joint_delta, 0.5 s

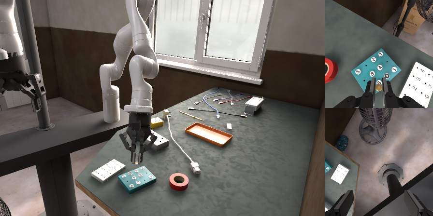R joints 6 17 -26 86 6 78 105, 439 -142 257, 0 3 -100, -68 -74 -2, 85. L joints -4 36 -23 104 -7 15 38, 604 131 72, 36 -35 -86, -69 -72 0, 11. Camera 1086 -208 485, -68 63 -37, 66 75 5

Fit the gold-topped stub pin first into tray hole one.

R500500500500500500500501 L538478494589495425481497
